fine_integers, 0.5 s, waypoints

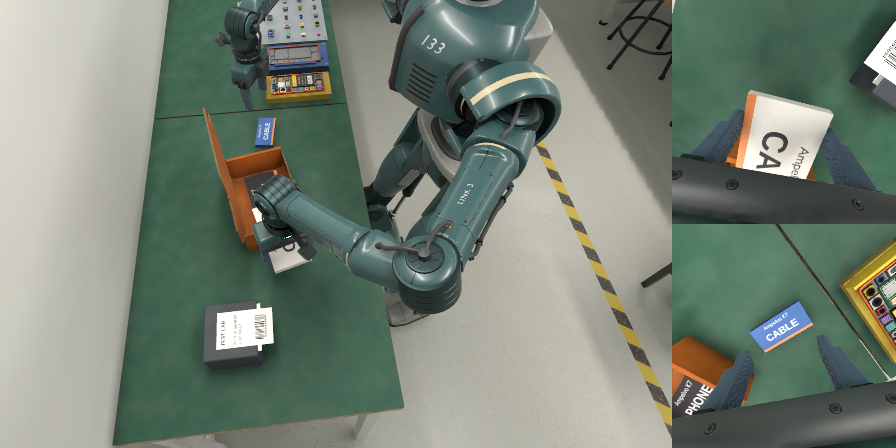R 427 -264 135, 0 1 -100, -59 -81 -1, 70. L 439 212 126, -1 0 -100, 99 16 -1, 82. Base. Camera 454 647 952, -14 -50 -86, -97 26 0
42716,-26449,13453,-29770,9726,55,6970,43917,21226,12598,-20352,-23830,87,8175,0,0,0

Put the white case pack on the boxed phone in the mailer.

42432,-25775,12185,-26877,16126,164,6969,45571,6829,11569,-21538,-22802,105,7757,12,-8,4
